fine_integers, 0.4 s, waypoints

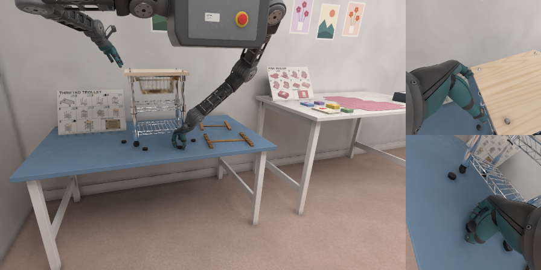R 334 63 16, 1 -1 -100, 82 57 0, 42, tips 15 18 125, 24 76 125, 6 76 125, -10 40 67. L 509 346 457, 3 -43 -90, -100 1 -3, 96, tips 15 12 123, 24 -106 124, 6 -107 125, -10 -40 66. Base. Camera -856 325 529, 89 -30 -34, -31 -95 2
33448,6314,1613,14508,27683,-82,4224,1544,1839,12493,2368,7552,12528,649,7575,12511,-1005,4012,6660,50852,34599,45663,19639,-20071,4821,9600,1544,1218,12300,2353,-10590,12424,647,-10656,12507,-983,-3981,6561,0,0,0

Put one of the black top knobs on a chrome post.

33462,6265,1464,14520,27670,-73,3714,1537,2279,12423,2367,7052,12528,649,7075,12511,-981,4012,6626,50840,35160,44950,19519,-20324,4727,8687,1544,-382,12400,2353,-9390,12524,647,-9456,12507,-985,-3976,6565,1,-22,1
